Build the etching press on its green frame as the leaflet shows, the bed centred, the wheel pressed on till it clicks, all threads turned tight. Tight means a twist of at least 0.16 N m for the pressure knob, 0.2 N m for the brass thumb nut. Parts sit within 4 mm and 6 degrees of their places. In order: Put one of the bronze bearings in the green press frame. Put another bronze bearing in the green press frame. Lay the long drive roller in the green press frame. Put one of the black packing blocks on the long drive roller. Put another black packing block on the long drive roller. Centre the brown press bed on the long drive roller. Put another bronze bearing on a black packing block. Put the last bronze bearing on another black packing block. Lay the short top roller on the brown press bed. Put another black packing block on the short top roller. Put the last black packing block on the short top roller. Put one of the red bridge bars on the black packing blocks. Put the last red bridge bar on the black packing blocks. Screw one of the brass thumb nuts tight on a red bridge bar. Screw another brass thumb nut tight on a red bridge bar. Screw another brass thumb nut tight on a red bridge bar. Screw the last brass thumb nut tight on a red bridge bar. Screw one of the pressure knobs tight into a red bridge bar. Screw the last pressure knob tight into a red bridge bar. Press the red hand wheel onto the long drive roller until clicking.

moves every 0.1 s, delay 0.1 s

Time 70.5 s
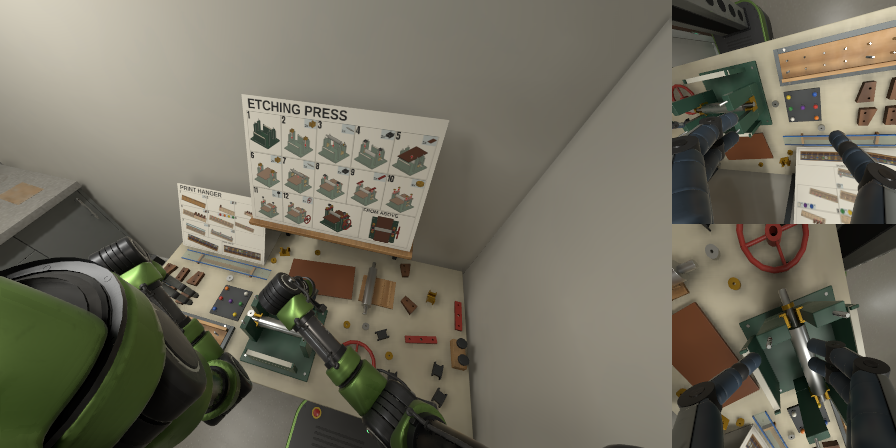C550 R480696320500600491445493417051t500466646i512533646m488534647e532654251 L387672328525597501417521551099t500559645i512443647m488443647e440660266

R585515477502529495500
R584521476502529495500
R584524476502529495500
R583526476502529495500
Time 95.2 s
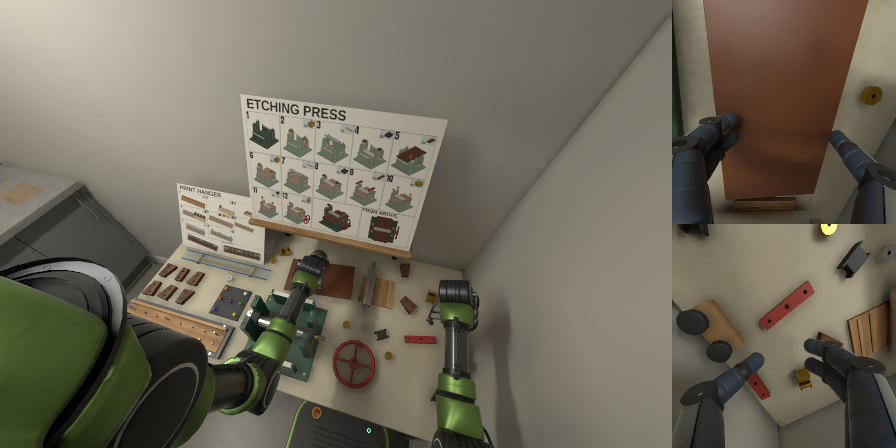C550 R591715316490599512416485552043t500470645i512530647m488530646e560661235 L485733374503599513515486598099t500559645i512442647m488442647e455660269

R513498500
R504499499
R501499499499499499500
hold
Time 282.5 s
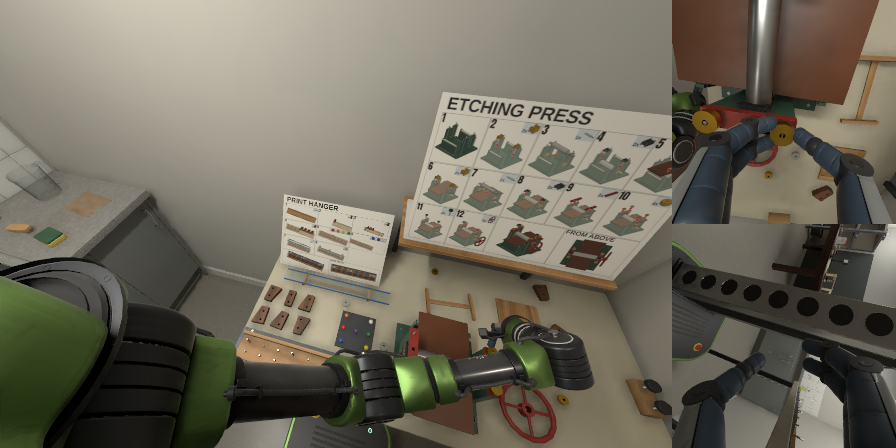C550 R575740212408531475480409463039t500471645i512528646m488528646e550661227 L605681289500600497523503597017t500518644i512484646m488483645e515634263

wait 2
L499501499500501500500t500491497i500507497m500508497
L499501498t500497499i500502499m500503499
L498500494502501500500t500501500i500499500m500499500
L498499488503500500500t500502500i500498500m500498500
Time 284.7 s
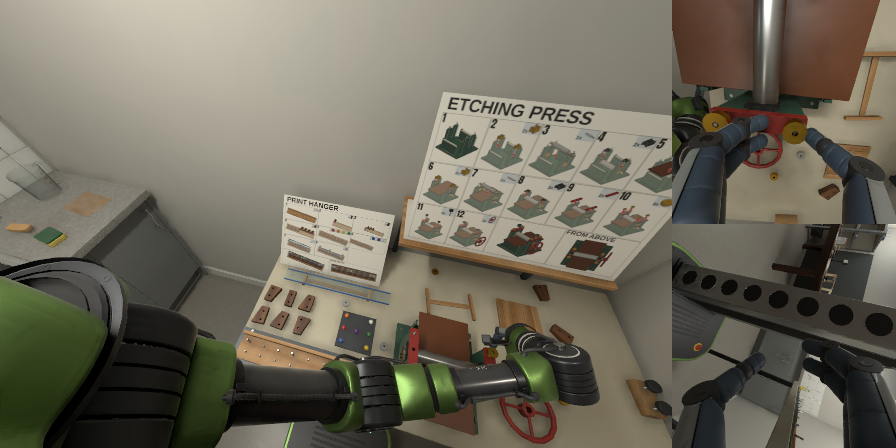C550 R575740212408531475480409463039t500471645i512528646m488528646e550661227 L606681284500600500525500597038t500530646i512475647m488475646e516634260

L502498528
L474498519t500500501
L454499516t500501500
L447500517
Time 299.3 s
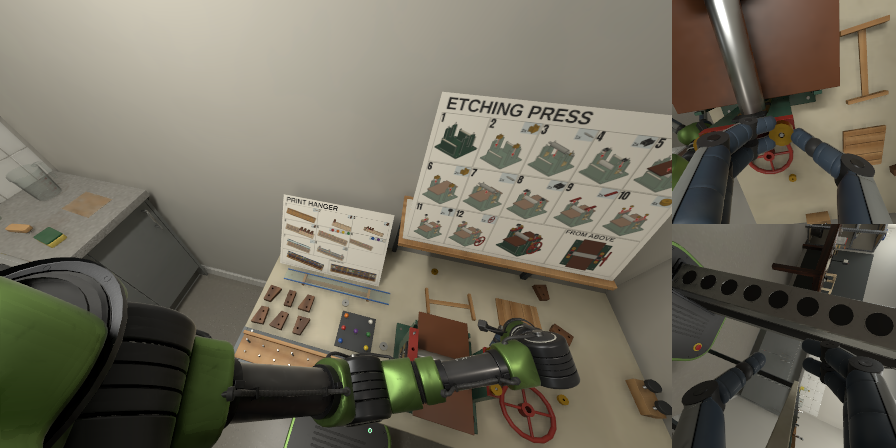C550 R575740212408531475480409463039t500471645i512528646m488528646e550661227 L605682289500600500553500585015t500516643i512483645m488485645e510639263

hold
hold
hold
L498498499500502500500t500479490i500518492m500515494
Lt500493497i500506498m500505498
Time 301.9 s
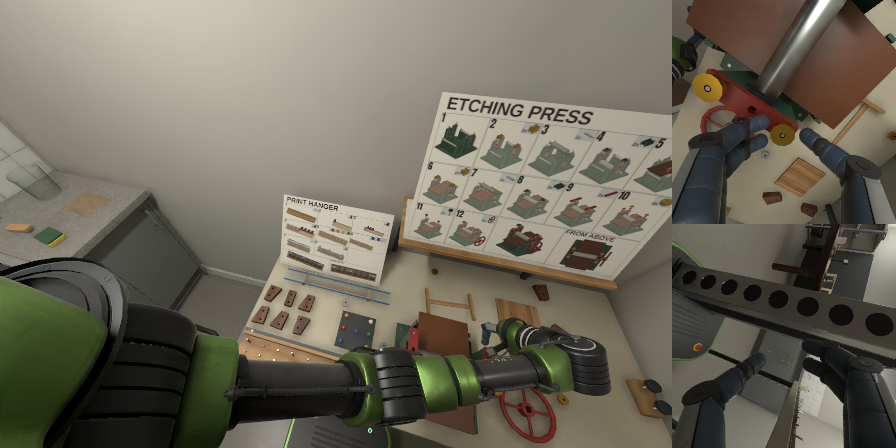C550 R575740212408531475480409463039t500471645i512528646m488528646e550661227 L604682289500600500474500596033t500526645i512475646m488475646e523626263

hold
L499500499
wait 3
L499499500500501500500t500492500i500508500m500508500
Lt500497500i500502500m500502500
L499500500500502500500t500487495i500510497m500510497
L498500499500502500500t500475489i500520493m500519493
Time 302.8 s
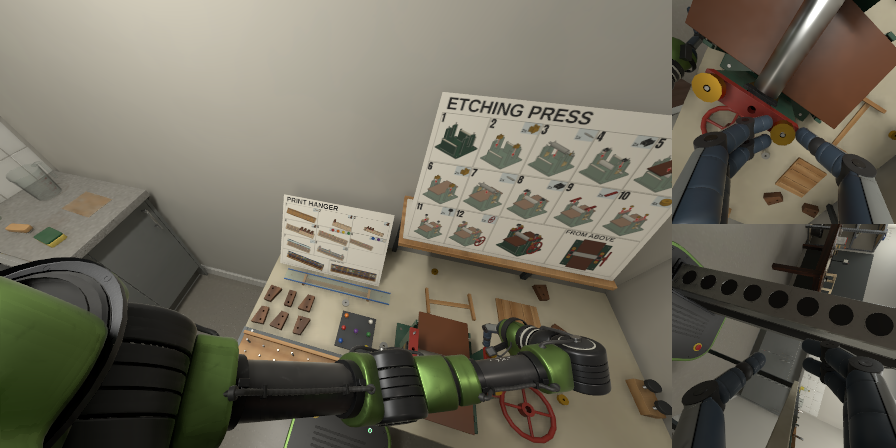C550 R575740212408531475480409463039t500471645i512528646m488528646e550661227 L604682289500600500474500597024t500521645i512479646m488479646e523626263

L498499499500502500500t500469483i500525489m500525489
L499498498500503500500t500472485i500523490m500521491
L499498498500508500500i500523490m500521491
L499498498500514500500
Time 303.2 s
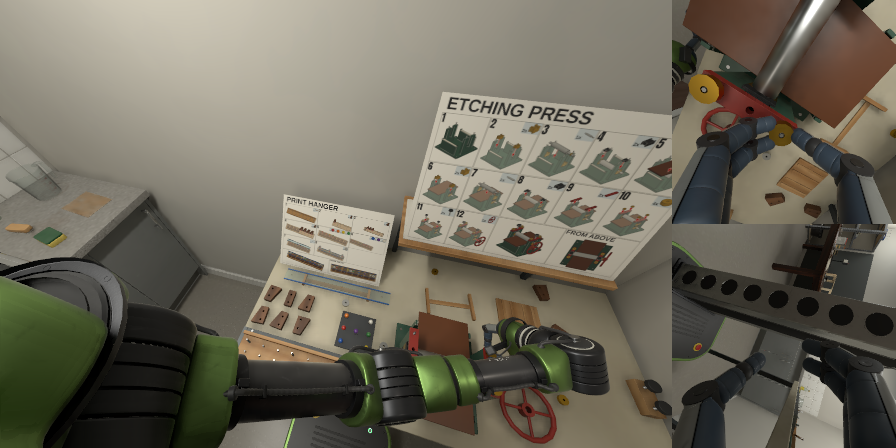C550 R575740212408531475480409463039t500471645i512528646m488528646e550661227 L604683289500600500477500597015t500516643i512483645m488485644e522627262

L499498498500523500500
L499498498500530500500
L498498498500533500500
L497499499500531500500i500525489m500517493
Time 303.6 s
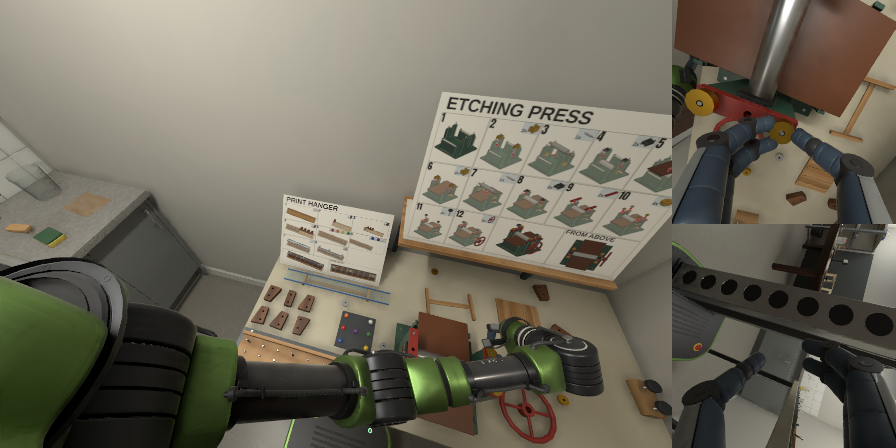C550 R575740212408531475480409463039t500471645i512528646m488528646e549661227 L605682288500600500501500600014t500516643i512482645m488488644e519630262

L496499499500522499500i500526488m500514494
L495499500501513499500
Li500528487m500510495
hold
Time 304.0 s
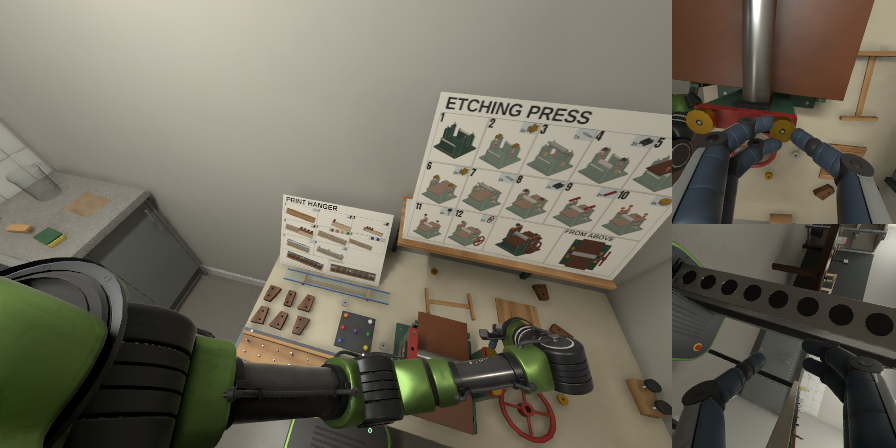C550 R575740212408531475480409463039t500471645i512528646m488528646e549661227 L605682289501600500524500597012t500515643i512481646m488491643e514635262

hold
L495499500500506501500
L495499500500511501500
L495499500500518501500
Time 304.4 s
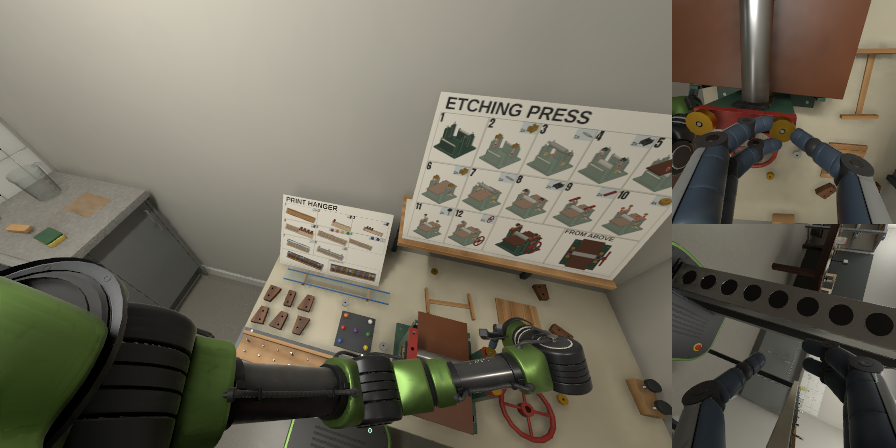C550 R575740212408531475480409463039t500471645i512528646m488528646e549661227 L605682289500600500527500596012t500515643i512481646m488491643e514635262

L494499500500523500500
L494499500500525500500
L494499500501524500500
L494499501501518500500i500530486m500508496
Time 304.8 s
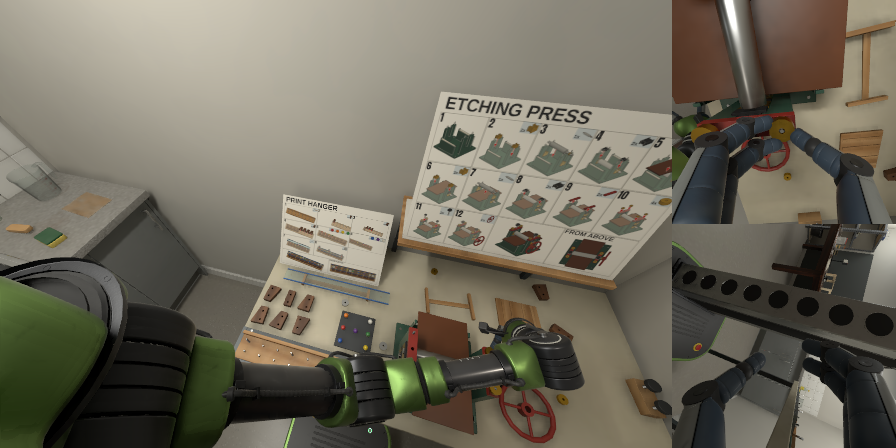C550 R575740212408531475480409463039t500471645i512528646m488528646e549661227 L605682288500600499548500588012t500515643i512480646m488492643e511638263

hold
hold
L494499502i500531485m500506497
hold
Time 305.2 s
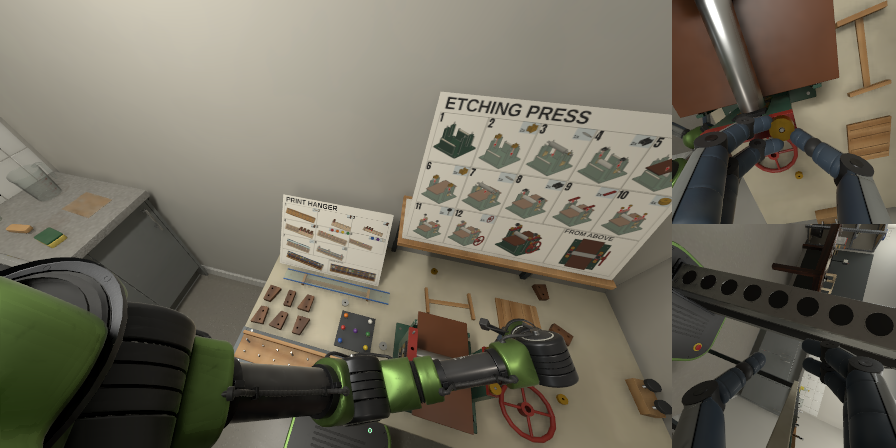C550 R574740213408531475480409462039t500471645i512528646m488528646e549661227 L605682288501600500557500582012t500515643i512480646m488493643e509639263

hold
R497486504503500496500 Lt500486494i500517494m500502499
R496472508507500491500 L494497502500502500500t500501500i500501500m500499500
R495452514513501484500 L494488502t500502500i500499500m500498500
R494437519518501479500 L494476501500501500500t500503500i500498500m500497500
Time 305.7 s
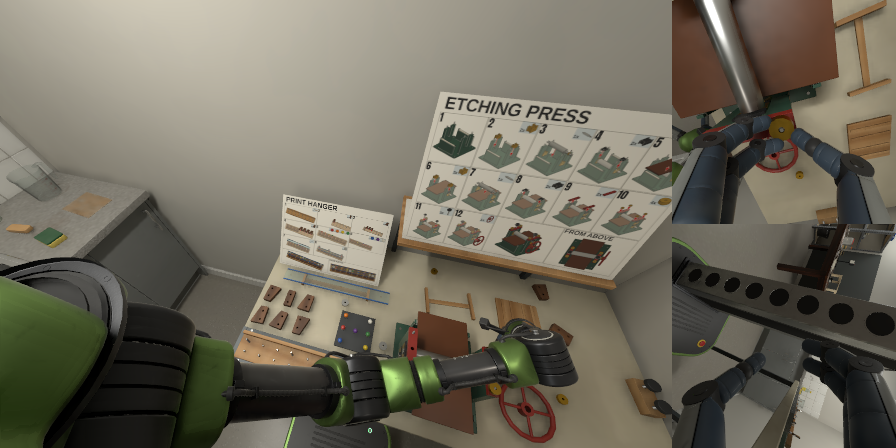C550 R574735214410537476475412459039t500471645i512528646m488528646e544660228 L605682288500600500558500581014t500517643i512478647m488493643e509639263

R494426527521500476500 L500462497t500503500i500497500m500495501
R495421533523498475500 L508453490t500508501i500493500m500485502
R499422540524497476500 L524448477t500518502i500485500m500475503
R504425546525496478500 L536445467t500517502m500477503
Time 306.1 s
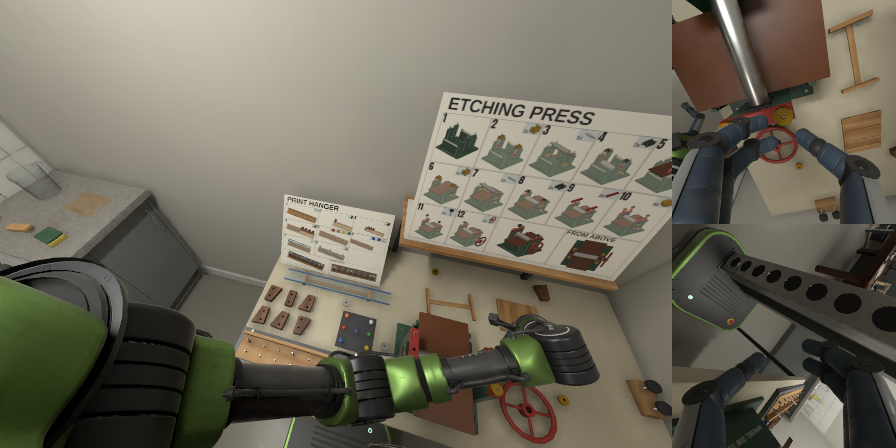C550 R575713223424564488454434441039t500471645i512528646m488528646e527656230 L607670287501600500558500581028t500523644i512473647m488483644e513637263

R511431551525494481500 L545443460t500512501m500484501
R517436556525492484500 L547443457
R523442560525490487500 L547444457t500503500m500496500
R527448563526489489500 L543448458
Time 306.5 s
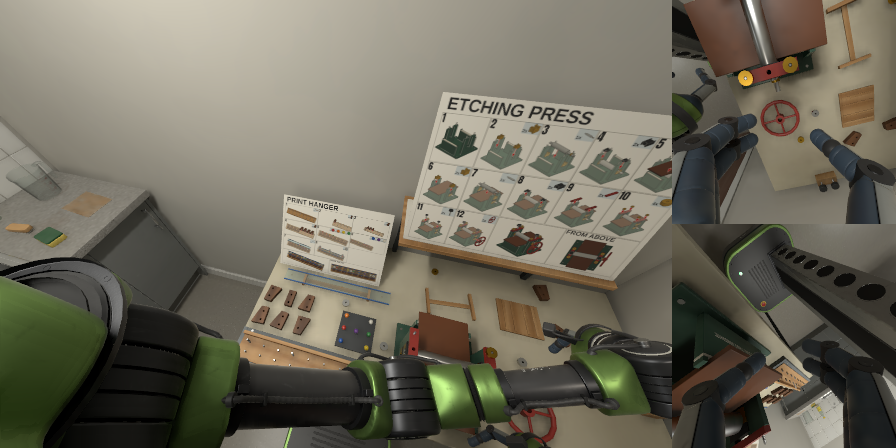C550 R579691240441581502447464423039t500471645i512528646m488528646e517652228 L621653275500600500559500581058t500538645i512462646m488464646e526623259

R528457568525488490500 L535456466
R528465573523488490500 L525467475
R524476579520489488500 L514480485
R519486583518491486500 L506490492
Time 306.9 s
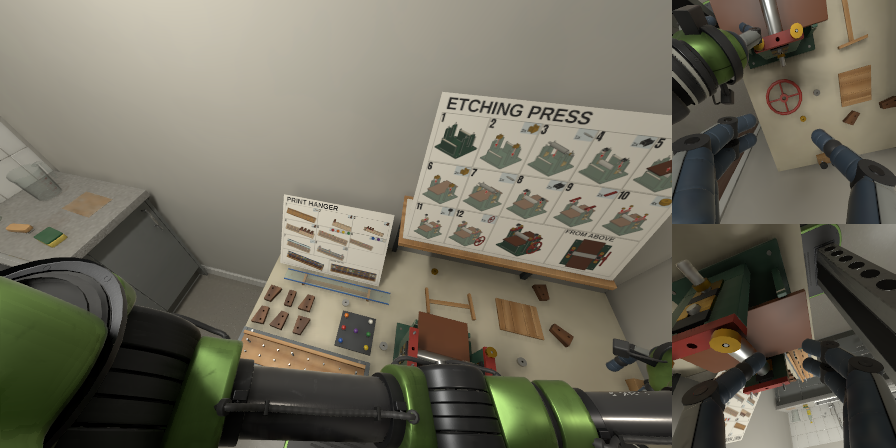C550 R589678263450585516456492410039t500471645i512528646m488528646e527656221 L633639264500600500559500581060t500539645i512462646m488463646e537602253

R513498585516492484500
R509507586514494482500
R506517585513495481500
R505524583512496481500
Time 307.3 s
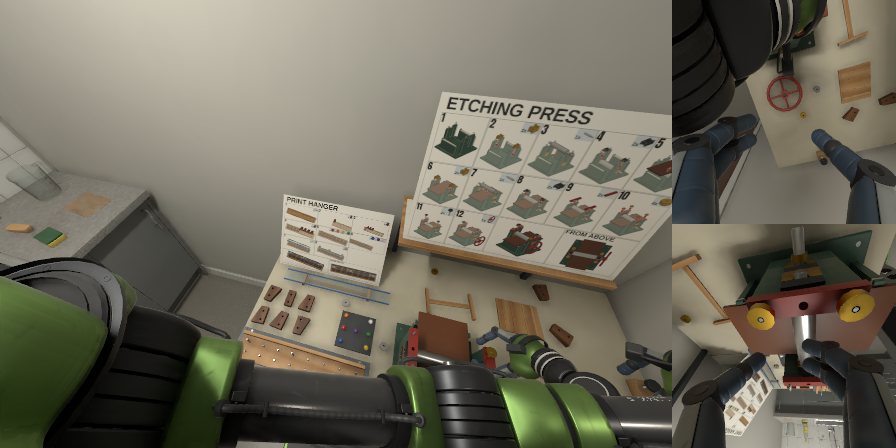C550 R594678290464590526466513407039t500471645i512528646m488528646e538659216 L634638263500600500559500581060t500539645i512462646m488463646e538599252

R504533580512497482500
R504538577512497482500
R504544575511496483500
R504546573511496483500
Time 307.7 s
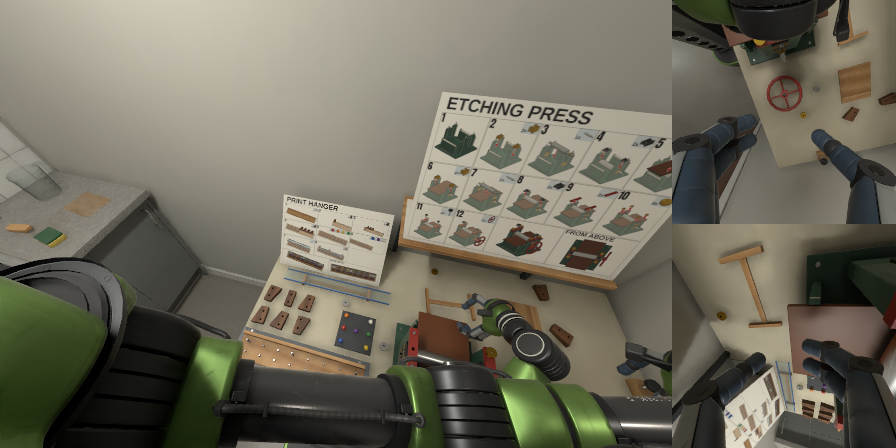C550 R597688317480591535474530408039t500471645i512528646m488528646e547660216 L634638263500600500559500581060t500539645i512462646m488463646e538599252

R505547574509495484500
R505546574507495484500
R505541575503495485500
R503529559500496488500
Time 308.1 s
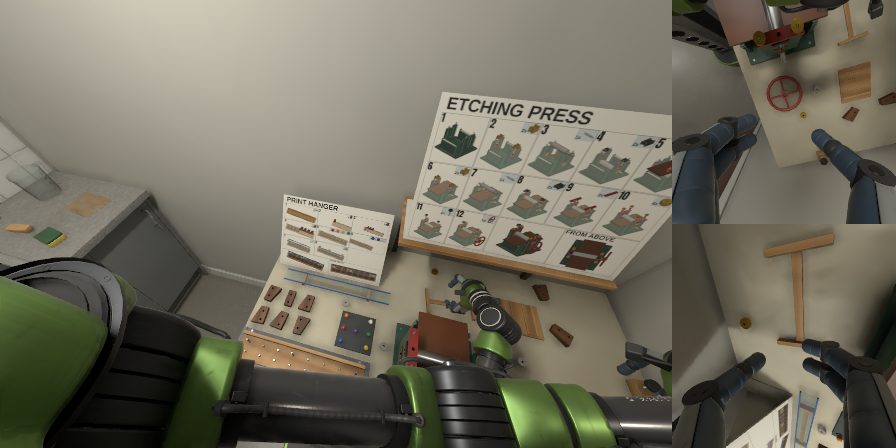C550 R599704341494590542486541410039t500471645i512528646m488528646e555661224 L634638263500600500559500581060t500539645i512462646m488463646e538599252

R501515536
hold
hold
hold
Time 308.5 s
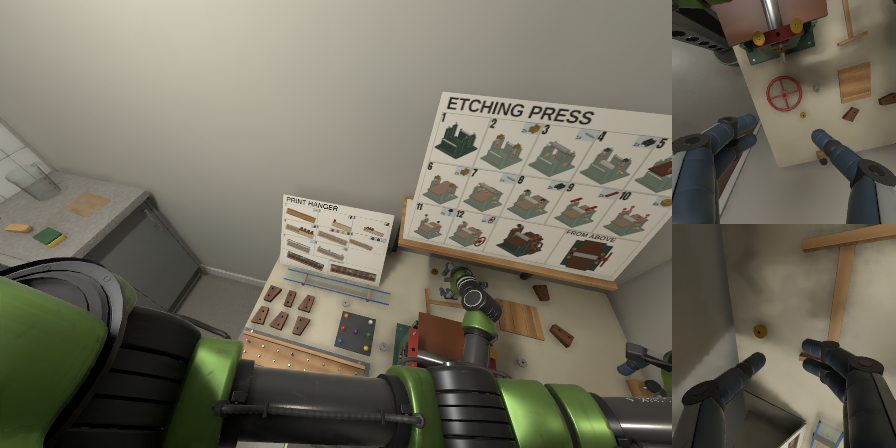C550 R600709352500591542492541409039t500471645i512528646m488528646e561661235 L634638262500600500559500581060t500539645i512462646m488463646e538599251

hold
R499500500
hold
hold
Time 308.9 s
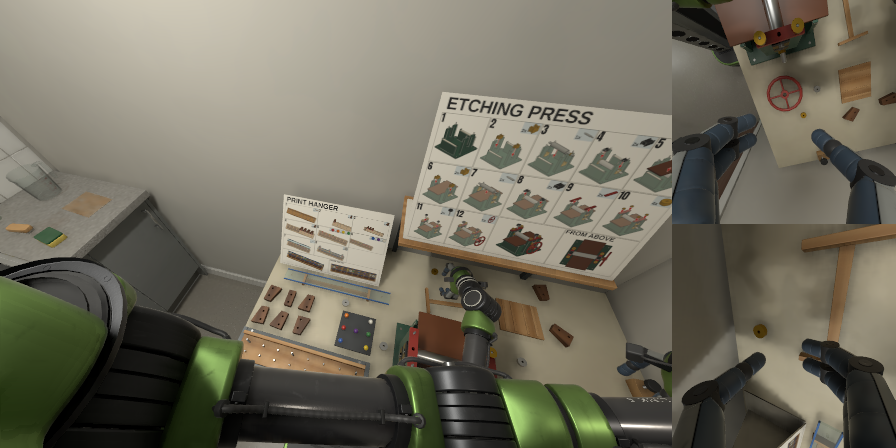C550 R600709353500591542492542409039t500471645i512528646m488528646e561661236 L634638263500600500559500581060t500539645i512462646m488463646e538599252

R498499501 L498499500
L498499500
hold
hold
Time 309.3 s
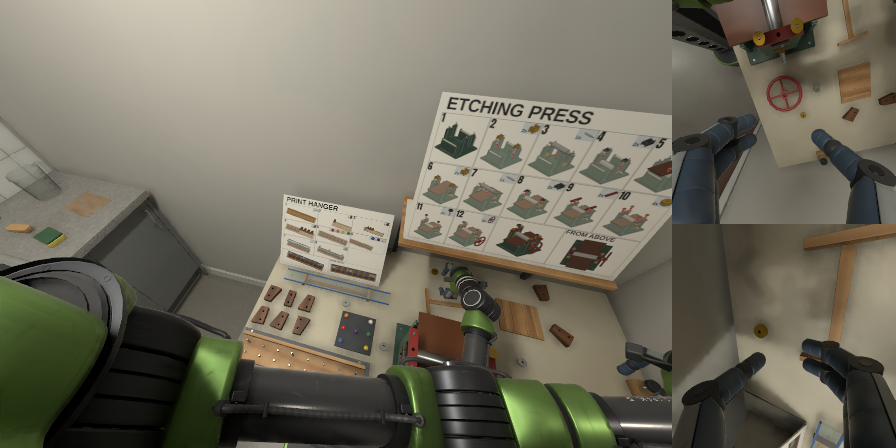C550 R600709353500591542492542409039t500471645i512528646m488528646e561661236 L634638263500600500559500581060t500539645i512462646m488463646e538599251

L490500508500497500500
L480501517499494500500
L464504530498490500500
L450507538497487499500
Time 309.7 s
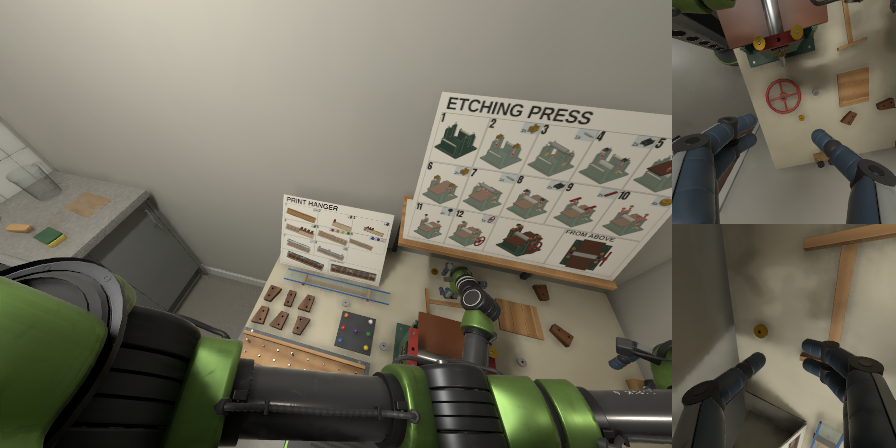C550 R600709353500591542492542409039t500471645i512528646m488528646e561661236 L631638266500600499555501583060t500539645i512462646m488463646e537602253

L438510543498485498500
R499499501 L431511543499483497500
R499503508500499498500 L427512542500483497500
R500509518500499496500 L426512540501482497500
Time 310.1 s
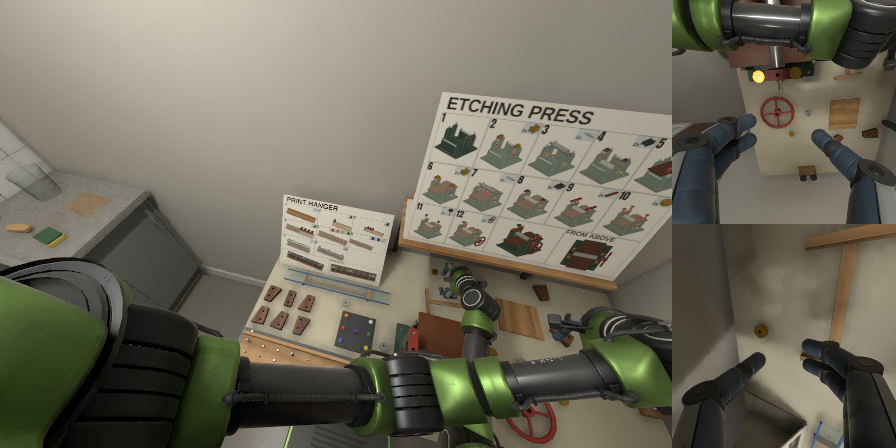C550 R600710353500591542492542409039t500471645i512528646m488528646e561660236 L612641280504600497541501591060t500539645i512462646m488463646e527621259

R501516531500498494500 L425513538501482496500
R502521538500497492500 L424513537501482496500
R501522537500497493500 L423513537501482495500
R501519530500498494500 L423513536501482495500
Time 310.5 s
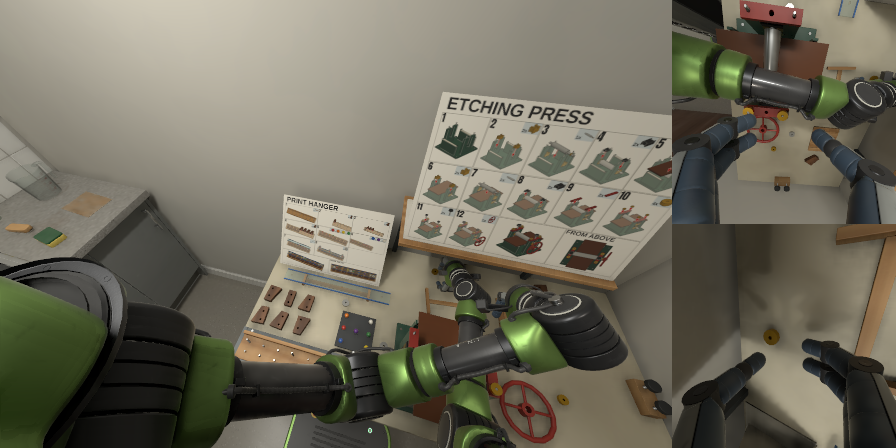C550 R601715363505591542497542409039t500471645i512528646m488528646e564659243 L588646293510599499522499598060t500539645i512462646m488463646e511638264

R500509524498498495500 L423513535501482495500
R501499520495498497500 L423513533501482495500
R501493517493498498500 L423512533501482495500
R501494512492499499500 L422512533500481495500
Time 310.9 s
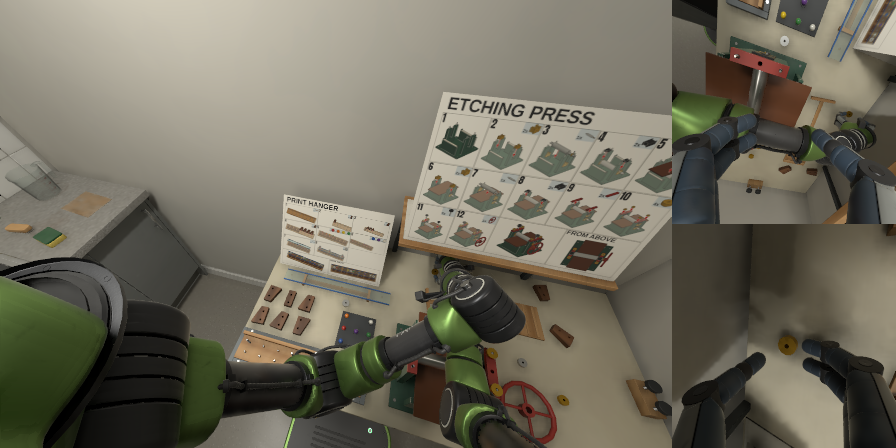C550 R602718371509592539501539408039t500471645i512528646m488528646e567657253 L564650304517599502502497600060t500539645i512462646m488463646e494650266

R500497507 L422512533499481494500
L422512533499481494500
L422511532499481494500
L422511532499481494500
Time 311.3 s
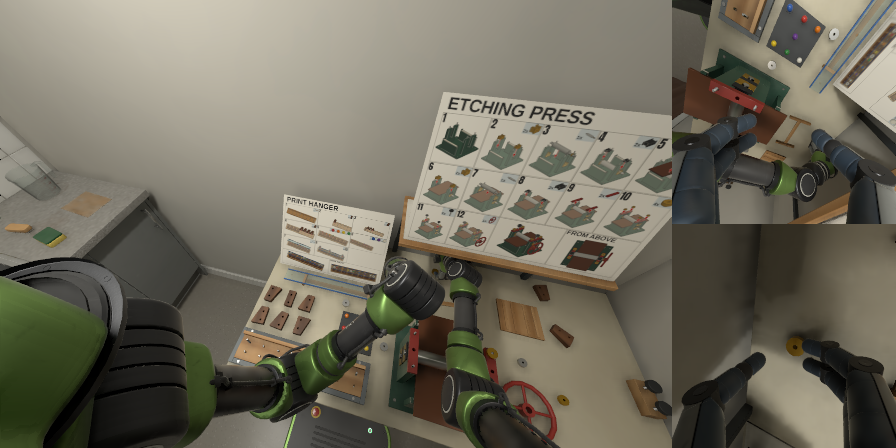C550 R602718374509594534502533406039t500471645i512528646m488528646e569654258 L540654315523597505481499598060t500539645i512462646m488463646e475657266

L422510531498481494500
L422510532498481494500
L422510532497481494500
L422511531497481494500
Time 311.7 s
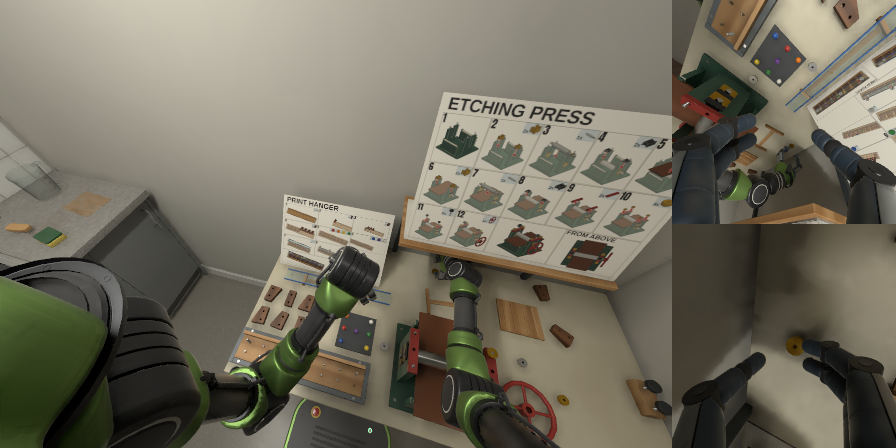C550 R602717374509594534502533406039t500471645i512528646m488528646e569654258 L515657326529595508461504592060t500539645i512462646m488463646e460660262

L422510530497481494500
L421510529498481494500
L421509529498481493500
L421509529497481493500
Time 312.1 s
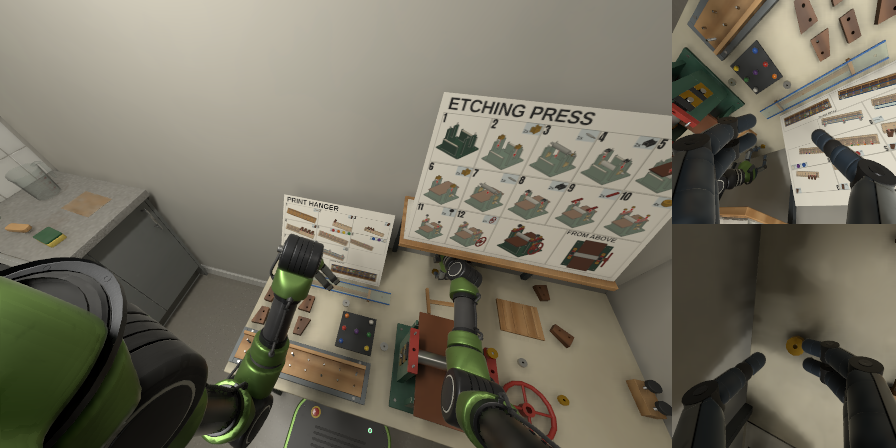C550 R603717374509594534502533406039t500471645i512528646m488528646e569654258 L490661336534593511443511581060t500539645i512462646m488463646e452661256

L421509528497482492500
L421509528497482492500
L420509528497482492500
L420508528497482492500
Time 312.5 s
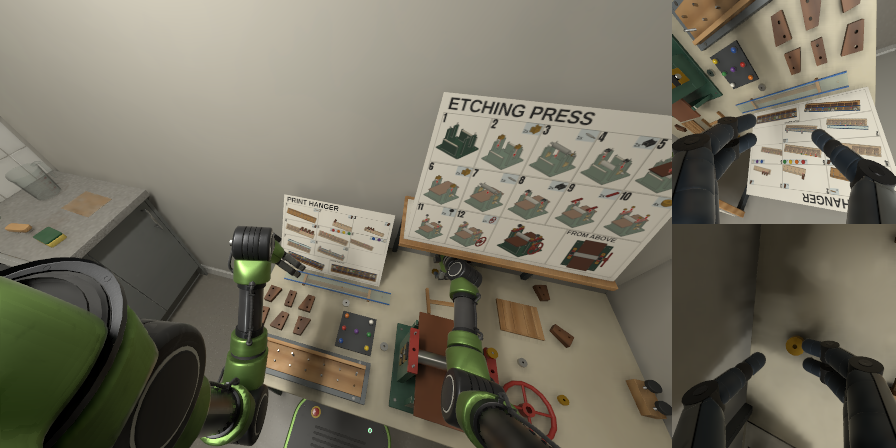C550 R603717374509594534502533406039t500471645i512528646m488528646e569654258 L465663346541590515429521568060t500539645i512462646m488463646e451661256

L423507527496483493500
L428507524496484493500
L441505519497487495500
L456504514498491496500
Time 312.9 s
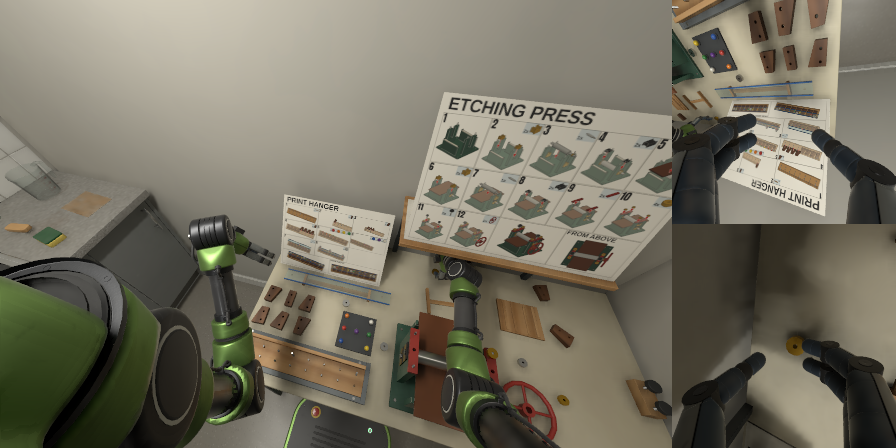C550 R603717374509594533502533406039t500471645i512528646m488528646e569654258 L440666354546587519420531552060t500539645i512462646m488463646e448661264

L474502508499495498500
hold
hold
hold
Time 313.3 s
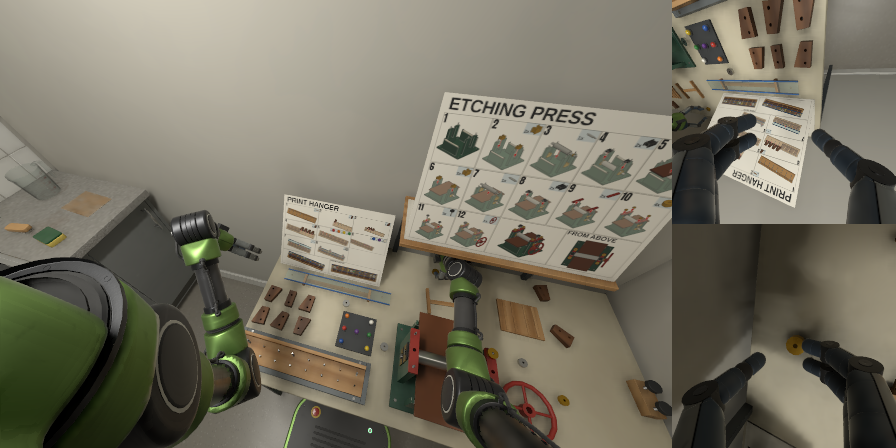C550 R603717374509594533502533406039t500471645i512528646m488528646e569654258 L432667357547586520419534547060t500539645i512462646m488463646e445660269

hold
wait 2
R501498498 L501499498
L502499498
hold
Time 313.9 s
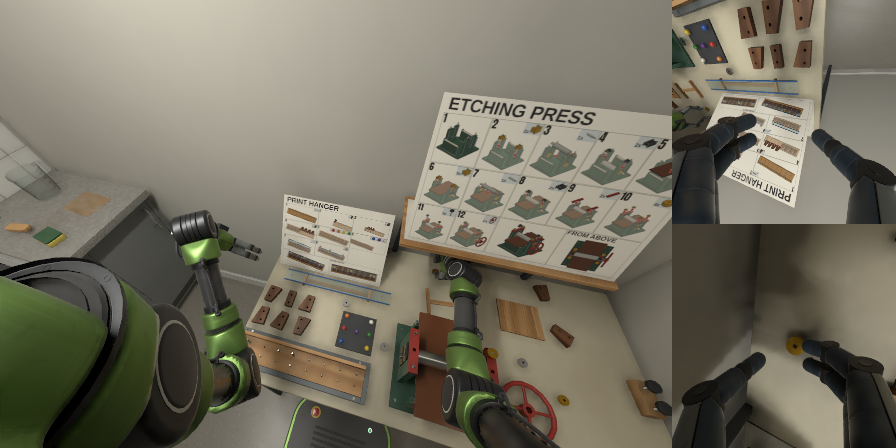C550 R603717374509594533502533406039t500471645i512528646m488528646e569654258 L432667357547586520418533547060t500539645i512462646m488463646e445660270

L501499498
hold
hold
R500504500494500502500
R500509500487500504500
